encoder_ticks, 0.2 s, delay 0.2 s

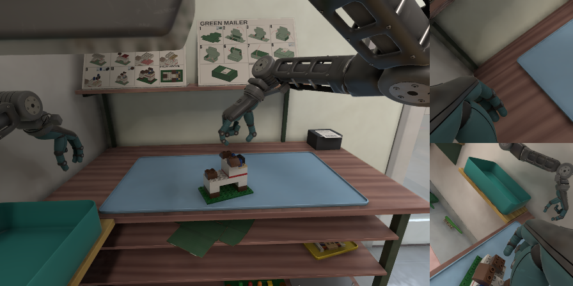R joints 1 57 -17 114 90 -84 -81, 347 -270 181, 1 0 -100, -31 95 0, 38, tips 15 11 114, 15 84 116, 6 44 74, -10 41 66. L joints -24 6 1 129 6 -67 0, 386 247 127, 0 0 -100, -100 5 0, 43, tips 15 -18 124, 24 -76 125, 7 -76 125, -10 -40 66. Torso joints 479. Base. Camera -257 -168 399, 94 -5 -34, -6 -100 -3
2064,2699,1850,3347,3076,1096,1130,38,15,11,114,15,84,116,6,44,74,-10,41,66,1771,2114,2059,3512,2115,1281,2050,43,15,-18,124,24,-76,125,7,-76,125,-10,-40,66,479,0,0,2048

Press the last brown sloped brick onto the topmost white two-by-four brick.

1974,2802,1974,3315,3184,1079,1038,40,14,9,115,15,85,116,6,43,74,-10,41,65,1771,2115,2060,3512,2116,1281,2050,43,15,-18,124,23,-76,125,7,-76,125,-10,-40,66,479,0,0,2048
